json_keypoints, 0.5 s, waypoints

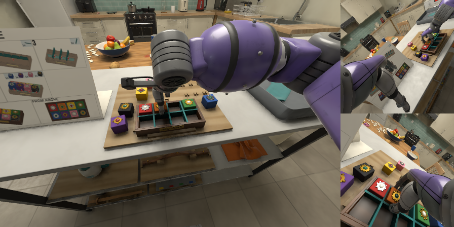R 509 -30 60, 2 1 -100, 100 2 2, 43, tips 15 15 125, 24 73 126, 6 73 125, -10 43 56. L 362 363 274, 0 -1 -100, -91 42 0, 96, tips 15 12 123, 21 -106 124, 4 -106 125, -13 -107 122. Base. Head -10 46. Camera 205 -14 331, 68 -12 -72, -17 -99 0
{"right": {"points": [506.2, -31.4, 180.2, 477.5, -30.2, 59.4, 540.8, -29.2, 61.0], "thumb": [15.1, 14.6, 124.5], "index": [23.8, 73.2, 125.8], "middle": [6.4, 72.7, 125.4], "ring": [-10.1, 42.8, 55.8]}, "left": {"points": [362.6, 364.0, 394.3, 309.7, 387.6, 274.3, 415.1, 339.1, 274.4], "thumb": [15.0, 12.0, 123.1], "index": [21.1, -105.7, 124.2], "middle": [4.0, -106.2, 125.3], "ring": [-12.5, -106.9, 121.5]}, "base": [0.0, 0.0, 0.000], "head": [-0.170, 0.806]}

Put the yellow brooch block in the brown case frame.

{"right": {"points": [521.0, -22.8, 203.3, 480.6, -21.0, 82.3, 567.1, -21.1, 84.3], "thumb": [15.1, 5.9, 124.5], "index": [23.9, 86.5, 125.8], "middle": [6.3, 87.4, 125.4], "ring": [-10.2, 41.8, 60.8]}, "left": {"points": [362.8, 363.9, 394.4, 309.8, 387.5, 274.3, 415.2, 339.0, 274.4]}}
